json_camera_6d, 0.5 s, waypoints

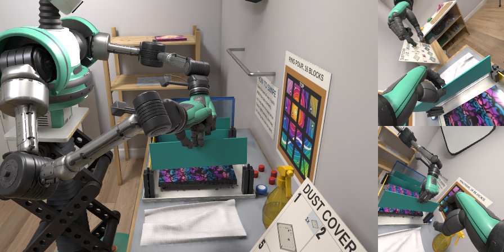R 11 25 753, 24 65 72, 40 -74 53, 17, tips 15 24 124, 16 69 126, 7 44 74, -10 40 66, -21 39 60. L 28 47 936, 8 92 38, -3 -38 92, 0, tips 15 -42 124, 24 -54 125, 7 -53 125, -10 -42 56, -22 -42 51. Base. Camera 613, -2 -92 -39
{"right": {"position": [0.011, 0.025, 0.753], "rotation": [-0.883, -0.163, 0.440, 0.403, -0.744, 0.534], "gripper": 0.017, "thumb": [0.015, 0.024, 0.124], "index": [0.016, 0.069, 0.126], "middle": [0.007, 0.044, 0.074], "ring": [-0.010, 0.040, 0.066], "little": [-0.021, 0.039, 0.060]}, "left": {"position": [0.028, 0.047, 0.936], "rotation": [-0.996, 0.085, 0.008, -0.026, -0.380, 0.925], "gripper": 0.000, "thumb": [0.015, -0.042, 0.124], "index": [0.024, -0.054, 0.125], "middle": [0.007, -0.053, 0.125], "ring": [-0.010, -0.042, 0.056], "little": [-0.022, -0.042, 0.051]}, "base": [0.000, 0.000, 0.000]}

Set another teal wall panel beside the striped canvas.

{"right": {"position": [0.011, 0.026, 0.752], "rotation": [-0.883, -0.163, 0.440, 0.403, -0.744, 0.534], "gripper": 0.017, "thumb": [0.016, 0.024, 0.124], "index": [0.016, 0.069, 0.126], "middle": [0.007, 0.044, 0.074], "ring": [-0.010, 0.041, 0.065], "little": [-0.021, 0.040, 0.058]}, "left": {"position": [0.026, 0.058, 0.941], "rotation": [-0.995, 0.094, 0.012, -0.026, -0.393, 0.919], "gripper": 0.000, "thumb": [0.023, -0.087, 0.092], "index": [0.018, -0.029, 0.111], "middle": [0.004, -0.029, 0.109], "ring": [-0.010, -0.043, 0.056], "little": [-0.022, -0.042, 0.051]}, "base": [0.000, 0.000, 0.000]}
